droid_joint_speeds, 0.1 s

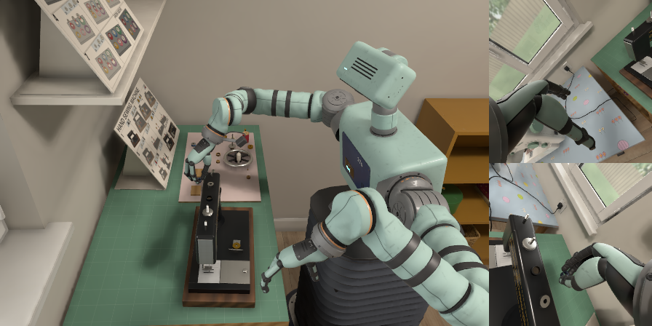R joints 86 46 -47 105 95 -104 80, 553 -57 278, 0 0 -100, 92 39 0, 6, tips 13 29 105, 20 48 106, 5 48 105. L joints 14 93 32 125 122 -106 74, 414 363 343, 0 0 -100, -100 0 0, 81, tips 13 10 103, 18 -89 104, 3 -90 105. Torso joints 189. Base. Camera 604 809 966, -16 -79 -59, -98 18 3

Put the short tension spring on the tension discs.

[0.36, -0.44, -0.22, -0.28, 0.02, -0.11, 0.27, 1.00, 0.000, 0.000, 0.000, 0.000, 0.000, 0.000, 0.000, 0.000, 0.000, 0.00, 0.01, 0.00, 0.00, 0.00, 0.00, 0.00, 0.00, 0.000, 0.000, 0.000, 0.000, 0.000, 0.000, 0.000, 0.000, 0.000, 0.000, 0.000, 0.000, 0.00]
